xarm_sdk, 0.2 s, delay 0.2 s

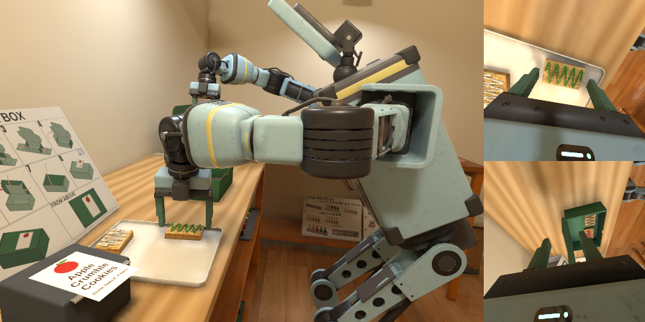R 610 -163 230, 4 33 -94, -100 3 -3, 54. L 493 367 39, 2 -17 -98, -99 -14 1, 92. Base. Camera 287 994 326, 13 -97 -22, -99 -15 5
right.set_servo_cartesian([610.0, -162.9, 230.5, -178.3, 19.4, -91.0])
right.set_gripper_position(420)
left.set_servo_cartesian([493.4, 367.3, 38.6, 179.5, -10.0, -81.7])
left.set_gripper_position(713)
base.move(0.0, 0.0, 0.0)

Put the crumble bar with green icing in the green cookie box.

right.set_servo_cartesian([610.0, -162.8, 230.6, -178.3, 19.4, -91.0])
left.set_servo_cartesian([493.6, 367.1, 17.6, 179.7, -10.1, -81.8])
left.set_gripper_position(597)
